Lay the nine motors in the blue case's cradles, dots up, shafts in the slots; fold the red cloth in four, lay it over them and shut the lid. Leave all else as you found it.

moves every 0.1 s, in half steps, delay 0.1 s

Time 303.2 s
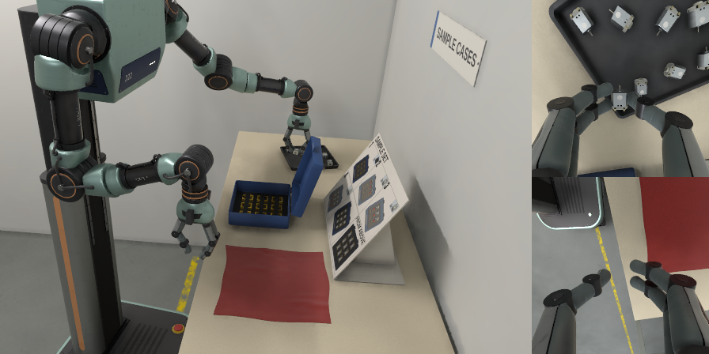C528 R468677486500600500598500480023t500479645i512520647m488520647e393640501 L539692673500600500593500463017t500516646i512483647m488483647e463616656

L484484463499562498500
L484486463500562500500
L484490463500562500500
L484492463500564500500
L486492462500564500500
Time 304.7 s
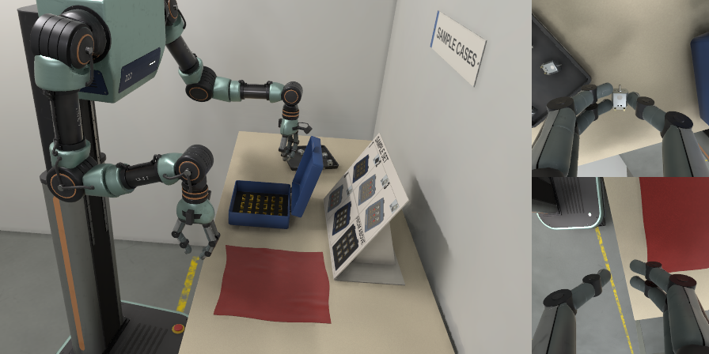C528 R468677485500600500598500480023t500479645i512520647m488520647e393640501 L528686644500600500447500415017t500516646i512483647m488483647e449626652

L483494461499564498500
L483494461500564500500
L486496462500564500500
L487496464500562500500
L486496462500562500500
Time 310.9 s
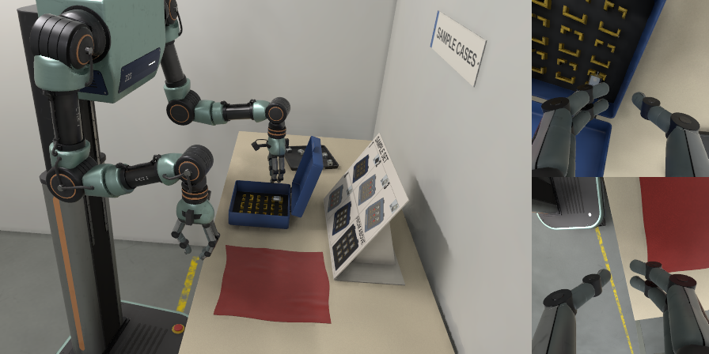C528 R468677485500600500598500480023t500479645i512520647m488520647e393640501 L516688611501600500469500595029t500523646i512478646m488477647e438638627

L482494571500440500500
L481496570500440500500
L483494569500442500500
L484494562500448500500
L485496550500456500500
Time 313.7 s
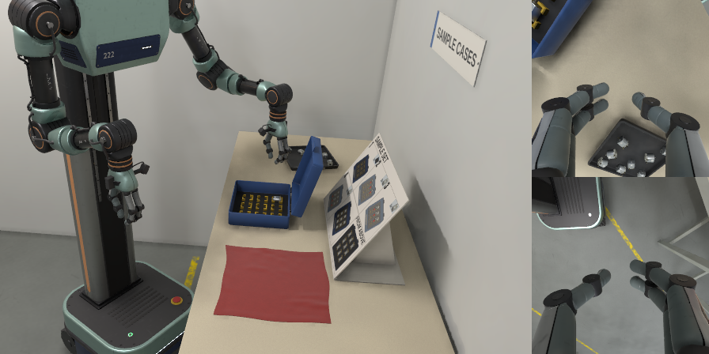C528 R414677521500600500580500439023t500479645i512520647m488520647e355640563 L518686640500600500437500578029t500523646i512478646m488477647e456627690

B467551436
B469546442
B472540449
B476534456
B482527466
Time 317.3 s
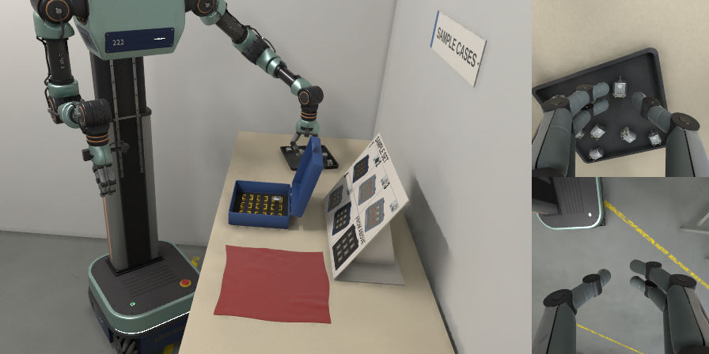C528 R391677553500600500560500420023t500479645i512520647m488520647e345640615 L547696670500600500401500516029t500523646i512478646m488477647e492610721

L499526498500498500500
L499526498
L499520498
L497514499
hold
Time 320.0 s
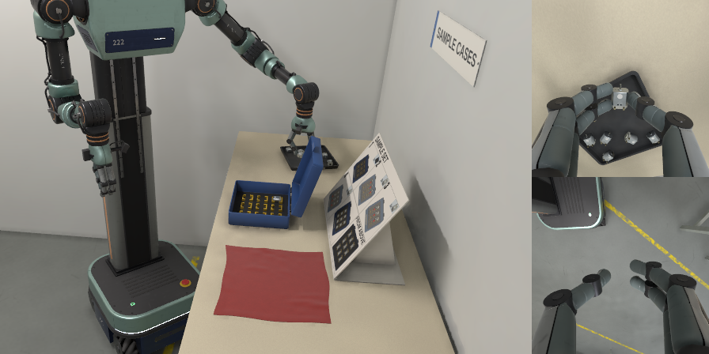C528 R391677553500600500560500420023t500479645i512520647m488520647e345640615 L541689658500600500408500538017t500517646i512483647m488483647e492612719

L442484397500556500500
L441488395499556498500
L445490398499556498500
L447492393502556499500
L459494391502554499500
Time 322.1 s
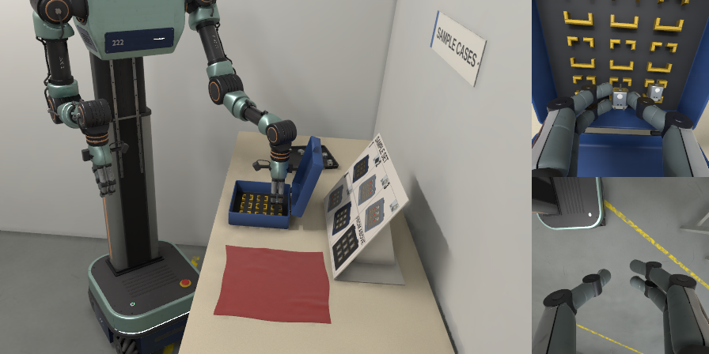C528 R391677553500600500560500420023t500479645i512520647m488520647e345640615 L520697585500600501504499600017t500517646i512483647m488483647e471628647

L496508502
L496512502500502500500
L499512503
L501510502
L499510503
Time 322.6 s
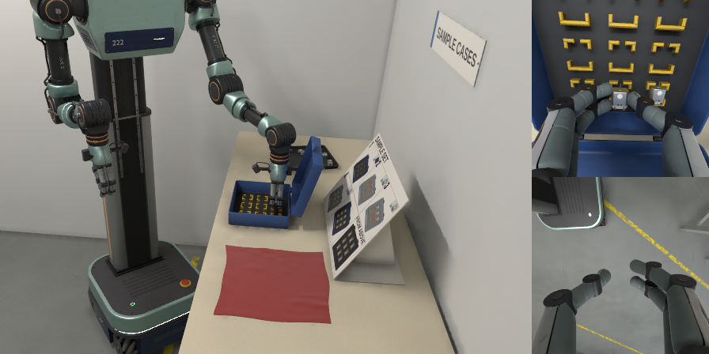C528 R391677553500600500560500420023t500479645i512520647m488520647e345640615 L519700585500600501505499600017t500517646i512483647m488483647e471627647

L498506501
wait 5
L500500504
hold
hold
Lt500497499i500503499m500503499
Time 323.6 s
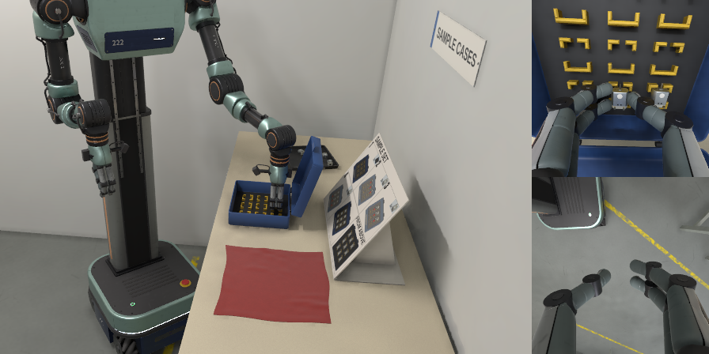C528 R391677553500600500560500420023t500479645i512520647m488520647e345640615 L519702585500600500505500600017t500516646i512482647m488483647e472627647

Lt500501500i500501500m500501500
Lt500502500i500499500m500498500
Lt500503500i500497500m500497500
Lt500503500i500496500m500496500
Lt500504500i500495500m500495500
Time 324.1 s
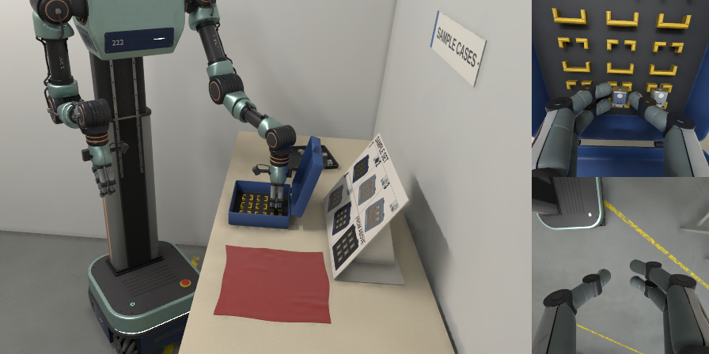C528 R391677553500600500560500420023t500479645i512520647m488520647e345640615 L519702585500600501505499600021t500519646i512481646m488481647e472627647

Li500495500
hold
L497488499i500499500m500501500
L498474501i500501500m500501500
L498460510499494498500i500502500
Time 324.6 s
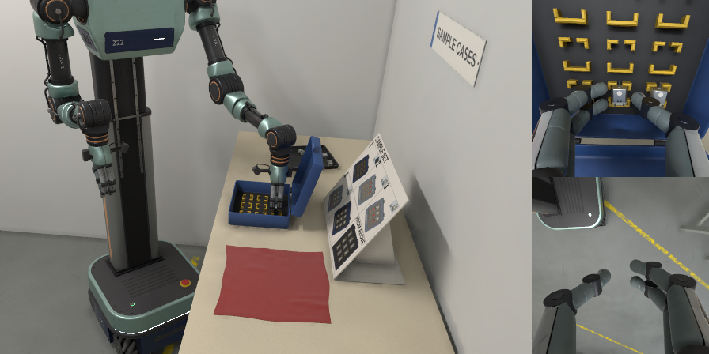C528 R391677553500600500560500420023t500479645i512520647m488520647e345640615 L519701585500600501505499600029t500523646i512476647m488477647e471627647

L498448523499484498500
L498448541500472500500
L498454563498456501500
L499466579498446501500
L502476584500440500500
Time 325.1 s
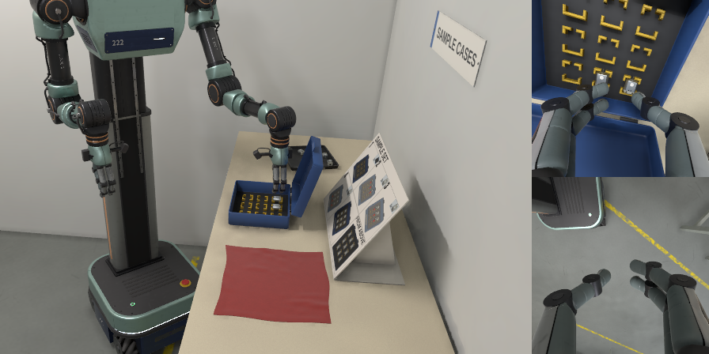C528 R391677553500600500560500420023t500479645i512520647m488520647e345640615 L519689595501600500480501598028t500523646i512478646m488477647e469632656

L503482583500440500500
L505486582500440500500
L511488581498438501500
L519492578498438501500
L527494576499438503500
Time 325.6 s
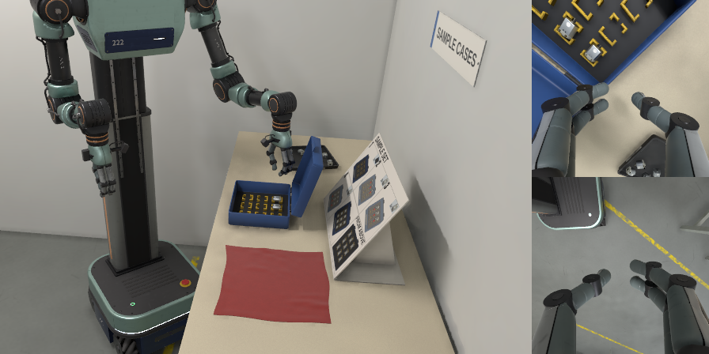C528 R391677553500600500560500420023t500479645i512520647m488520647e345640615 L521685617502600499431502573028t500523646i512478646m488477647e472635678

L531496572501440502500
L538498568500440500500
L543500568500438500500
L545500567498438501500
L545500565498440501500
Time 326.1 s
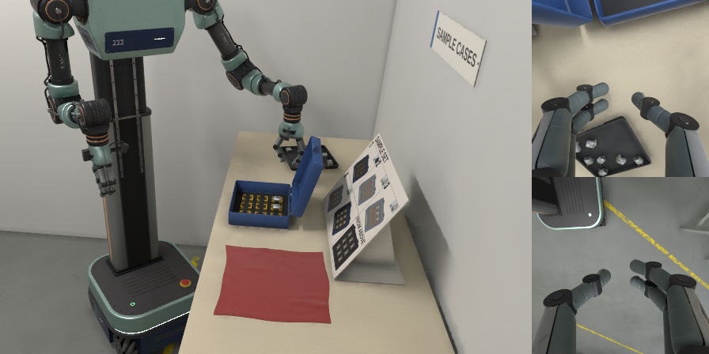C528 R391677553500600500560500420023t500479645i512520647m488520647e345640615 L531685635501600500403501525028t500523646i512478646m488477647e482628698

L545502565500440500500
L548502565500438500500
L548502565500438500500
L547502564498440501500
L548504565498438501500
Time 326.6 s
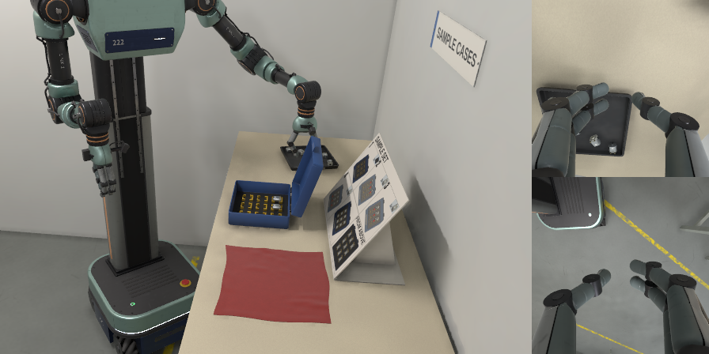C528 R391677553500600500560500420023t500479645i512520647m488520647e345640615 L544686652501600500405501470028t500523646i512478646m488477647e491617711

L550506565500438500500
L546508562500442500500
L545512558500444500500
L539520552500452500500
L532528542500460500500
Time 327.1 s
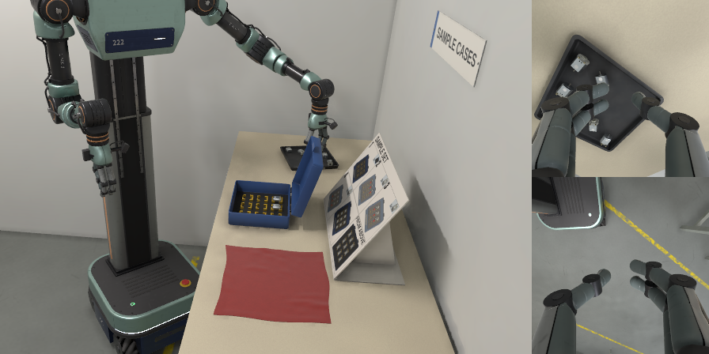C528 R391677553500600500560500420023t500479645i512520647m488520647e345640615 L557689669500600499434499425028t500523646i512478646m488478647e497608717

L521532530502472499500
L510530515501484497500
L501520506
L499508503500498500500
hold
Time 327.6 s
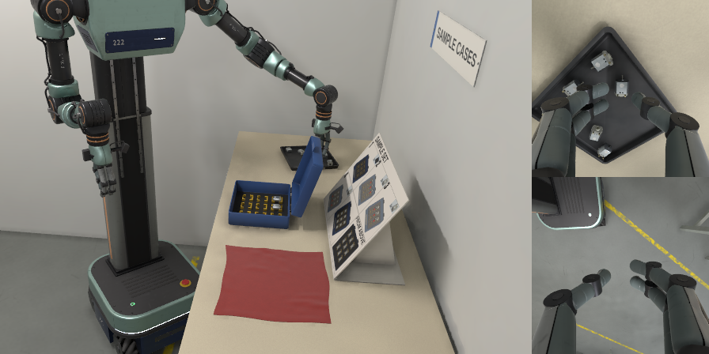C528 R391677553500600500560500420023t500479645i512520647m488520647e345640615 L561696674500600500448500415028t500523646i512478646m488478647e497611713

hold
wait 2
L496496500
hold
hold
L497496499
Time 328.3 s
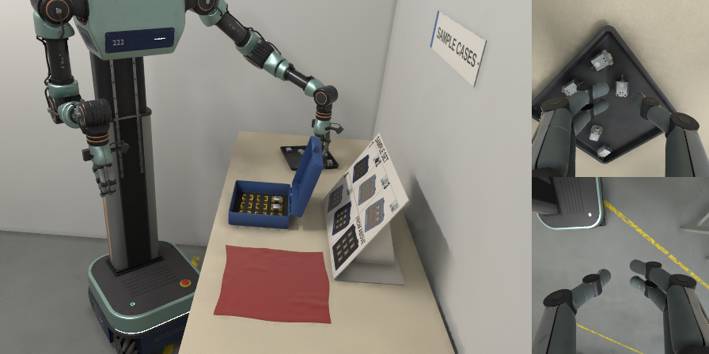C528 R391677553500600500560500420023t500479645i512520647m488520647e345640615 L561696674500600500448500414028t500523646i512478646m488478647e497611713

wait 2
L499506498501500497500
L501514497
L500516496
L499514498
L497514499
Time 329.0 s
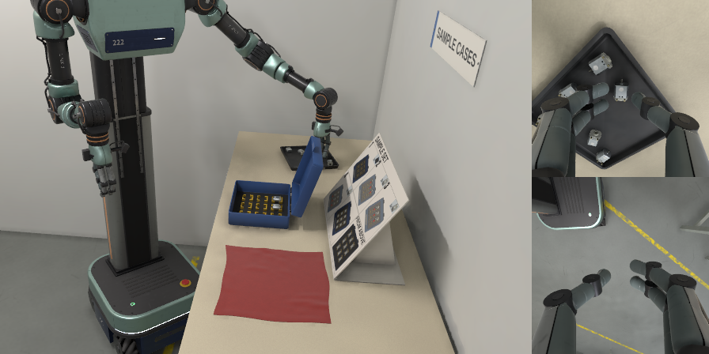C528 R391677553500600500560500420023t500479645i512520647m488520647e345640615 L562699673501600500448500414028t500523646i512478646m488477647e496613710

L496514502
L496514502
L498512501
hold
hold
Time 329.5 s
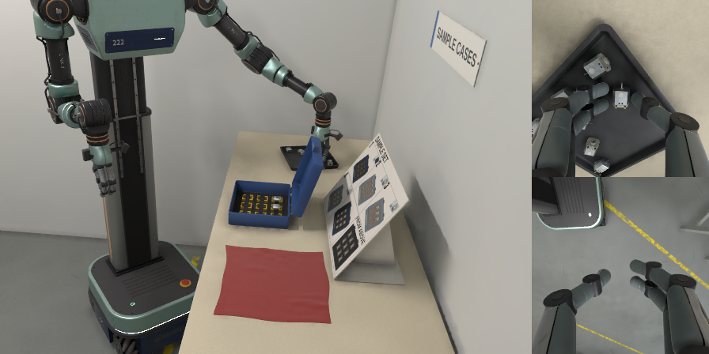C528 R391677553500600500560500420023t500479645i512520647m488520647e345640615 L562703673501600500448500414028t500523646i512478646m488478647e496615707

hold
L496498502
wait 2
Lt500494500i500505500m500505500
hold
Lt500494500i500505500m500505500
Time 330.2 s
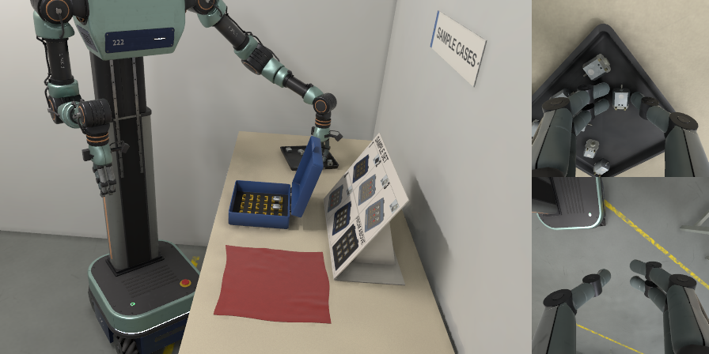C528 R391677553500600500560500420023t500479645i512520647m488520647e345640615 L562704673501600500448500414023t500520646i512480647m488480647e496615707

Lt500494500i500505500m500505500
Lt500498500i500501500m500501500
Lt500495498i500503499m500503499
Lt500493497i500505498m500506498
hold
Lt500492497i500506498m500507498
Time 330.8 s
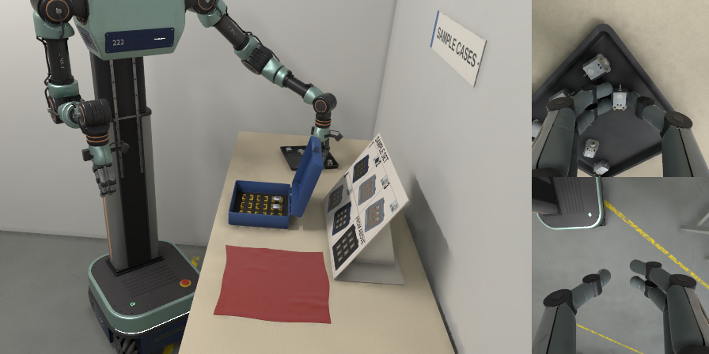C528 R391677553500600500560500420023t500479645i512520647m488520647e345640615 L562704673501600500448500414017t500517646i512482647m488482647e496615707

hold
L497490499
L497476499
L496458496500504500500
L487444487500512500500
L471442469500526500500
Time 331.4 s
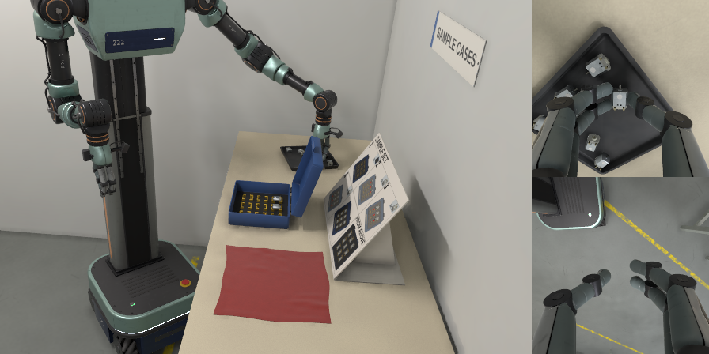C528 R391677553500600500560500420023t500479645i512520647m488520647e345640615 L562699673501600500448501415017t500516646i512482647m488483647e496613710

L455448451500544500500
L444460436500556500500
L440472429500560500500
L440482429500560500500
L441484426500562500500
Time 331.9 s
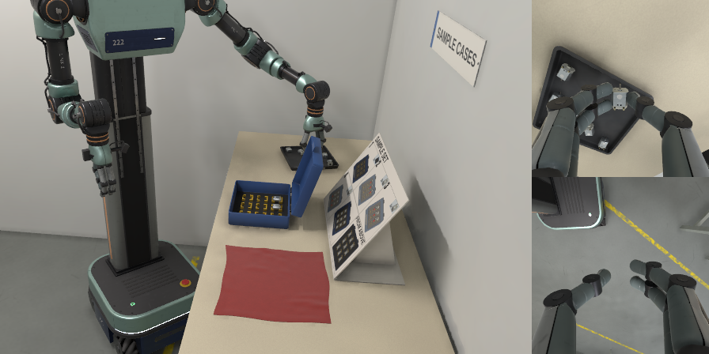C528 R391677553500600500560500420023t500479645i512520647m488520647e345640615 L551688660501600500419501442017t500516646i512482647m488483647e494612714

L440486429500562500500
L440486429500560500500
L440488429500560500500
L444488427501560502500
L443490426501562502500
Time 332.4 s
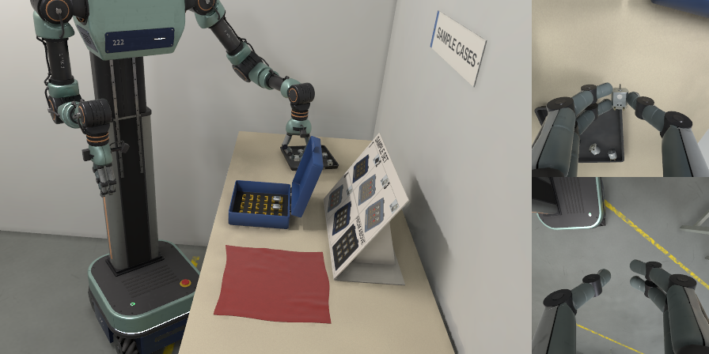C528 R391677553500600500560500420023t500479645i512520647m488520647e345640615 L536685641502600500400501494017t500516646i512482647m488483647e486624704

L445492425500562500500
L451492424499560498500
L456494419500562500500
L463496416502562499500
L474500412502562499500
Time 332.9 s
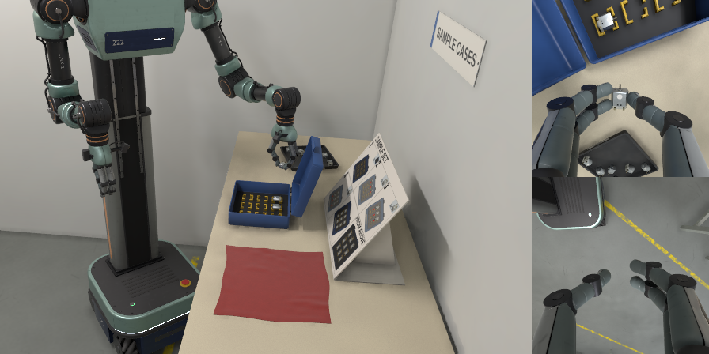C528 R391677553500600500560500420023t500479645i512520647m488520647e345640615 L523683620501600499412501548017t500516646i512482647m488483647e475634684

L485502411500562500500
L492504408500562500500
L496508406500562500500
L498510405500562500500
L499512407500562500500
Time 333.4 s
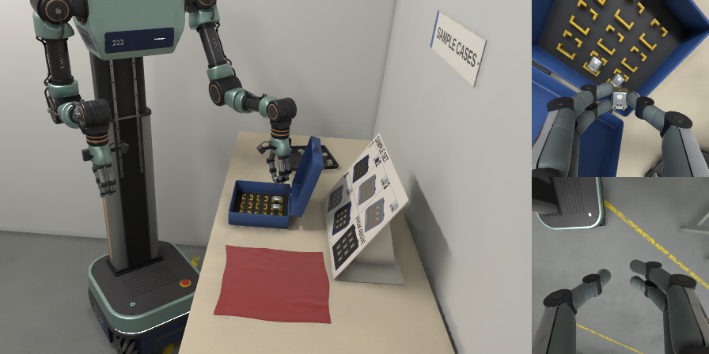C528 R391677553500600500560500420023t500479645i512520647m488520647e345640615 L519685596500600500452500588017t500516646i512482647m488483647e470633659

L499516413499558498500
L501524426497550499500
L499534440498540501500
L499536462500526500500
L501532484499512498500
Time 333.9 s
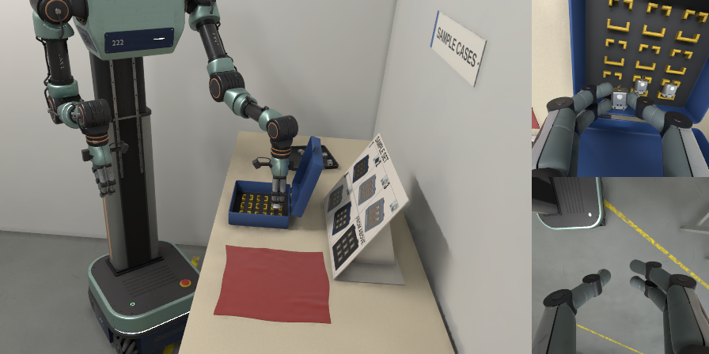C528 R391677553500600500560500420023t500479645i512520647m488520647e345640615 L519691574499600500498500600017t500516646i512482647m488483647e473621638

L500522496
L498510501
L498500501498500501500
hold
hold
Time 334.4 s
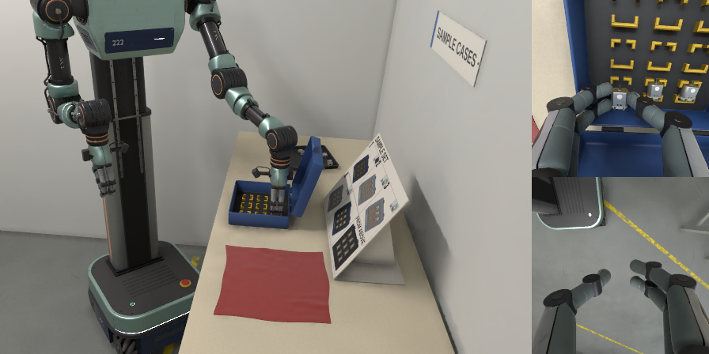C528 R391677553500600500560500420023t500479645i512520647m488520647e345640615 L519697572500600500504500600017t500516646i512482647m488483647e475618635

L497508504500502500500
L496516506500504500500
L496516504
L497514504
L496510502
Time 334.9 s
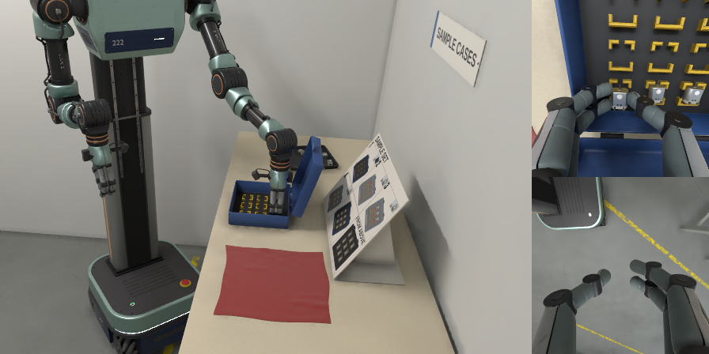C528 R391677553500600500560500420023t500479645i512520647m488520647e345640615 L519699572499600500506500600017t500516646i512482647m488483647e475618635

L499506503
hold
L499500503
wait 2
Lt500495498i500505498m500505498
Lt500498499i500502499m500502499
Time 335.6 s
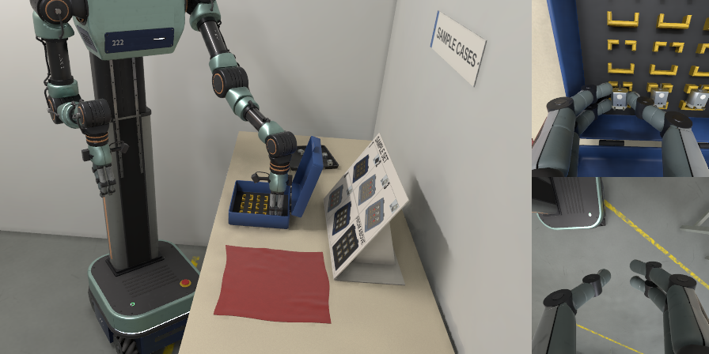C528 R391677553500600500560500420023t500479645i512520647m488520647e345640615 L519702572500600500506500600017t500516646i512482647m488483647e476617634

Lt500501500i500499500m500499500
Lt500502500i500498500m500498500
Lt500503500i500496500m500496500
Lt500504500i500495500m500495500
Lt500505500
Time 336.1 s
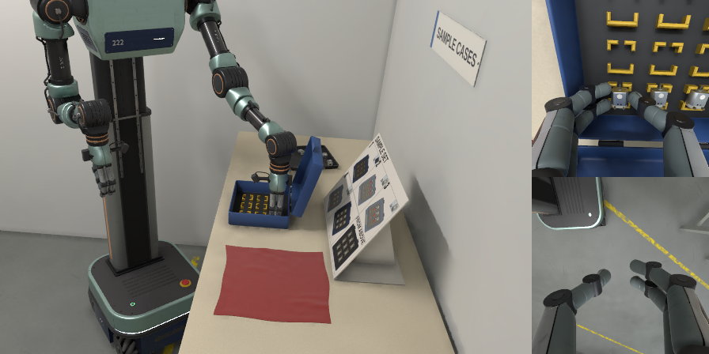C528 R391677553500600500560500420023t500479645i512520647m488520647e345640615 L519702572499600500506500600021t500519646i512480647m488481647e476617634

Li500499500m500498500
L498494501
L498482501
L499468503500502500500
L502454517499506498500m500501500
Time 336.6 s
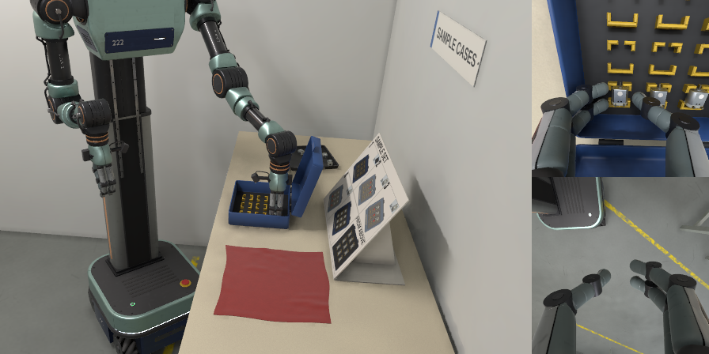C528 R391677553500600500560500420023t500479645i512520647m488520647e345640615 L519700572499600500506500600029t500524646i512477647m488477647e475618635

L504446536500512500500
L508450565500522500500
L513458589500532500500
L517470610502540499500
L519478615502542499500
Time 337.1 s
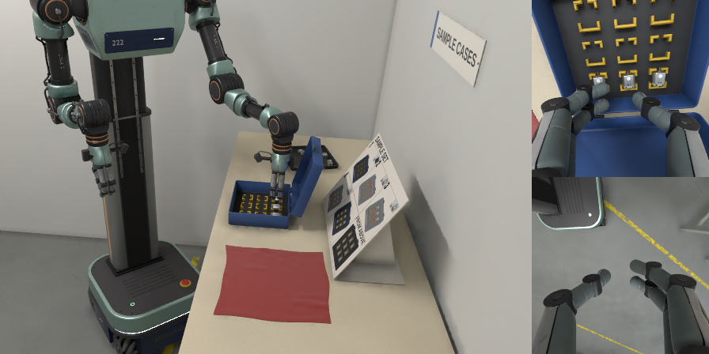C528 R391677553500600500560500420023t500479645i512520647m488520647e345640615 L520689584500600499521501598029t500524646i512478647m488478647e472628648

L523486618501544502500
L528488615501544502500
L537492611500544500500
L545496609500544500500
L554498605502544499500
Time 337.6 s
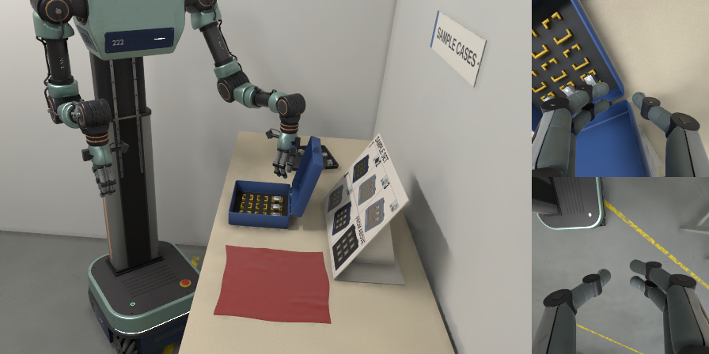C528 R391677553500600500560500420023t500479645i512520647m488520647e345640615 L528685614500600500557500582029t500524646i512478647m488478647e477633676

L563498600502542499500
L567500594500540500500
L570502597500540500500
L569502595500540500500
L571502594500540500500
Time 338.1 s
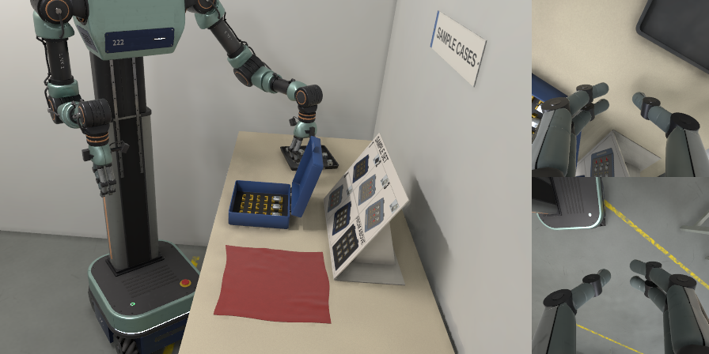C528 R391677553500600500560500420023t500479645i512520647m488520647e345640615 L544685640500600500584500554029t500524646i512478647m488478647e490623699

L569502591500540500500
L569504591502540499500
L566510588501538497500
L561516579499536498500
L547524564500528500500
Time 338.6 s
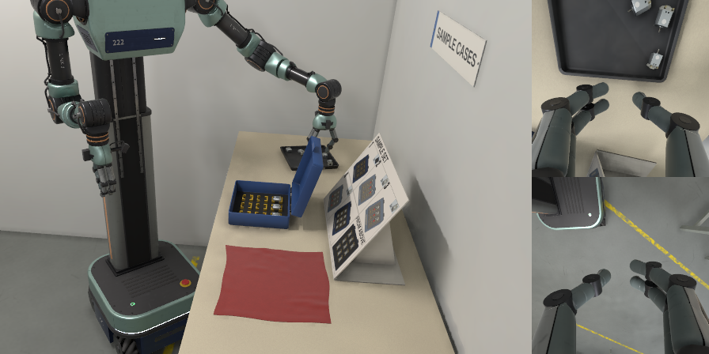C528 R391677553500600500560500420023t500479645i512520647m488520647e345640615 L563687664500600500598500521029t500524646i512478647m488478647e499611708

L535530548502522499500
L518532527501514497500
L508528512
L499516503
hold
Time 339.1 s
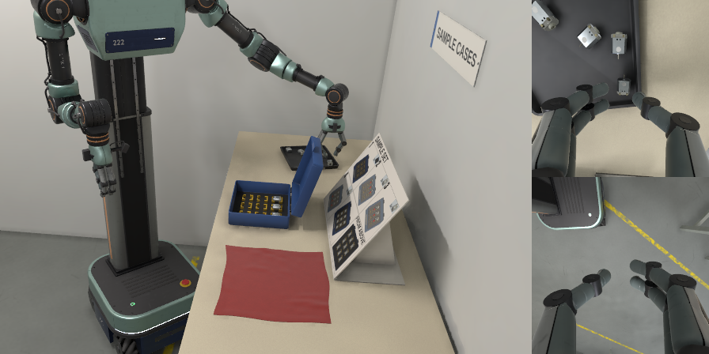C528 R391677553500600500560500420023t500479645i512520647m488520647e345640615 L572695675500600500600500504029t500524646i512478647m488478647e502611703

hold
L496508502
L496518502
L496522500
L496518500501500502500
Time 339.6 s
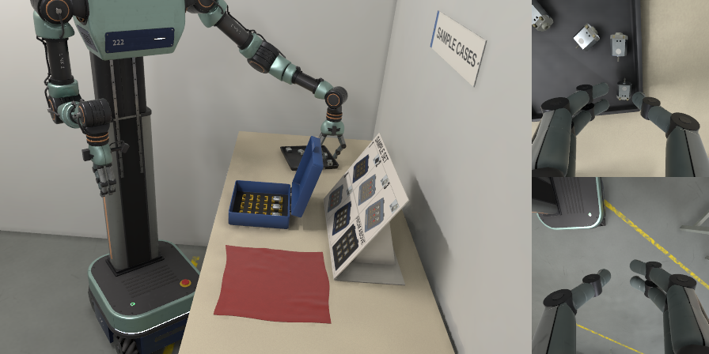C528 R391677553500600500560500420023t500479645i512520647m488520647e345640615 L572698675500600500600500505029t500524646i512478647m488478647e501612701

L492510502
L488500499
L485498501
L485496501
L487496500
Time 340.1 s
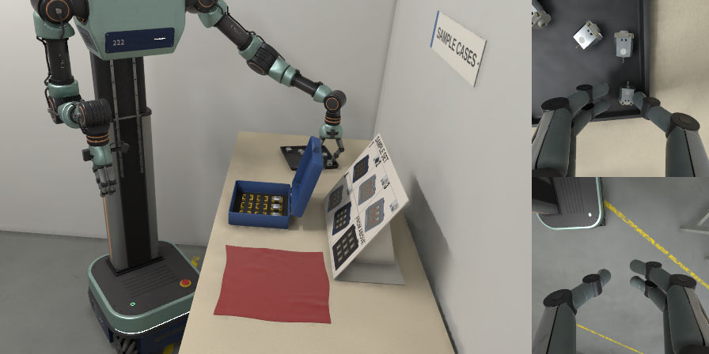C528 R391677553500600500560500420023t500479645i512520647m488520647e345640615 L570701675500600500600500504029t500524646i512478647m488478647e500613701

L489496501
L494498501
L502500499
L506500499
L507500501
